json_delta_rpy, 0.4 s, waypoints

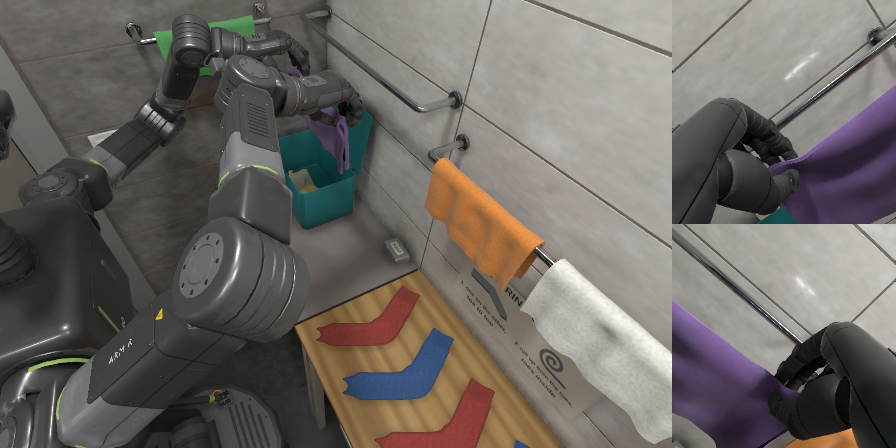R 533 86 1369, 45 11 -88, 86 20 47, 3, tips 17 41 122, 20 59 124, 4 60 125, -12 55 122, -27 57 109. L 532 272 1369, 58 -6 -81, -80 8 -59, 3, tips 16 -40 123, 21 -58 125, 4 -58 124, -13 -53 122, -28 -55 109. Base. Camera 250 -476 1755, 30 61 -73, 90 -44 0

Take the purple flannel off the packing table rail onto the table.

{"right": {"position": {"x": 27.5, "y": -17.5, "z": -159.7}, "rotation": {"roll": -1.5, "pitch": 4.9, "yaw": 0.0}, "grip": 0.00, "thumb": {"thumb_x": 0.3, "thumb_y": 11.8, "thumb_z": -4.9}, "index": {"index_x": -0.3, "index_y": -8.9, "index_z": -3.0}, "middle": {"middle_x": 0.0, "middle_y": -5.0, "middle_z": -2.0}, "ring": {"ring_x": 0.0, "ring_y": -0.1, "ring_z": 0.0}, "little": {"little_x": 0.1, "little_y": 0.0, "little_z": 0.0}}, "left": {"position": {"x": 27.7, "y": -17.8, "z": -160.3}, "rotation": {"roll": 0.1, "pitch": 3.7, "yaw": 0.1}, "grip": 0.00, "thumb": {"thumb_x": 1.0, "thumb_y": -15.1, "thumb_z": -6.1}, "index": {"index_x": -0.7, "index_y": 11.5, "index_z": -4.0}, "middle": {"middle_x": 0.3, "middle_y": 3.4, "middle_z": -1.8}, "ring": {"ring_x": 0.1, "ring_y": -0.3, "ring_z": -0.2}, "little": {"little_x": 0.1, "little_y": 0.0, "little_z": 0.0}}}
